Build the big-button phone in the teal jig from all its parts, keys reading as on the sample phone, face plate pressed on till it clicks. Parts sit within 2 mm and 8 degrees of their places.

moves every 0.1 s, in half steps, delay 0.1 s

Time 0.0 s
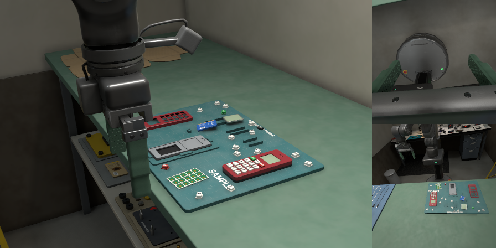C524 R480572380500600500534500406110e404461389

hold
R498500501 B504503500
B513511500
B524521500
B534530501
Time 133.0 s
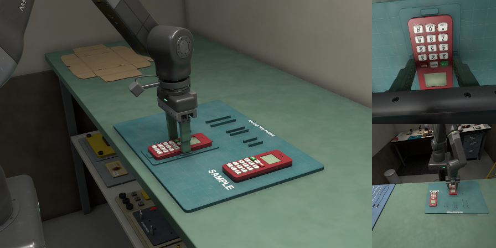C524 R491621496500600500457500590059e448484472

R499520498
hold
R497516499
R497508499
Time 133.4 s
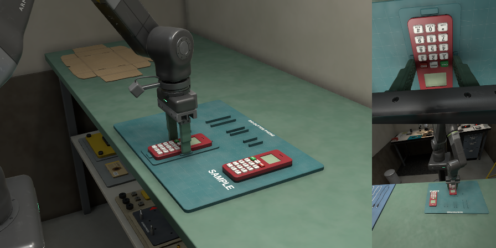C524 R491622496500600500457500590059e449484472

R497502499
R499500496
hold
hold
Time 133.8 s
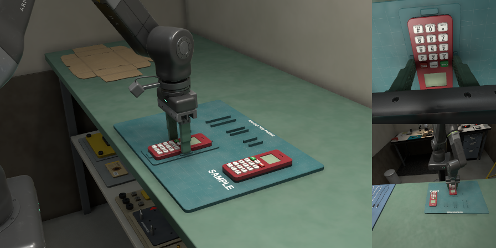C524 R491622496500600501457500590059e448484472

hold
R497500499498500501516
hold
hold
hold
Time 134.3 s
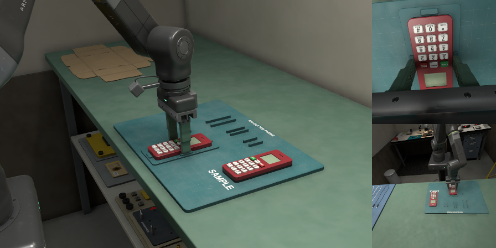C524 R491622496500600500458500591059e448484472

hold
hold
R499492498
R499478498
R497456497
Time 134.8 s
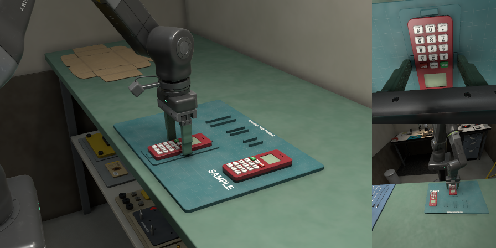C524 R490621496500600500457500590075e448484472

R493432492
R486412486
R479402482
R476410481
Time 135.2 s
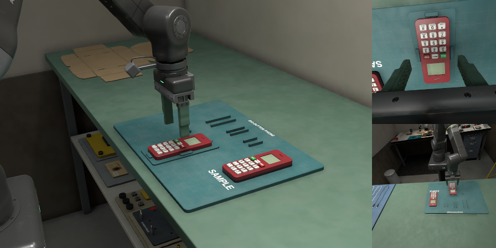C524 R489608495500600500457500590075e441476464

R479432482
R485460486
R493484492
R497496497
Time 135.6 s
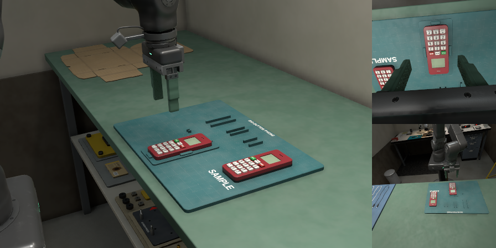C524 R485593491500600500457500590075e432469454

R499500498
hold
hold
hold
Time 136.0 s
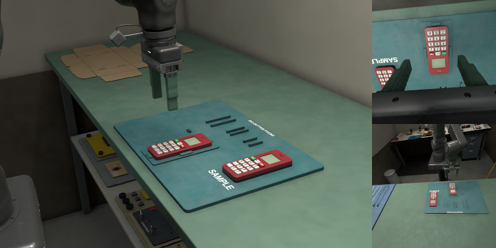C524 R485593491500600500457500590075e432468454

hold
hold
hold
hold
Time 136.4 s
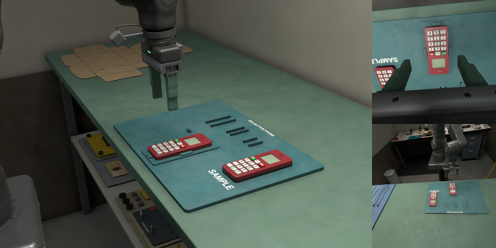C524 R485593491500600500457500590075e432468454

done
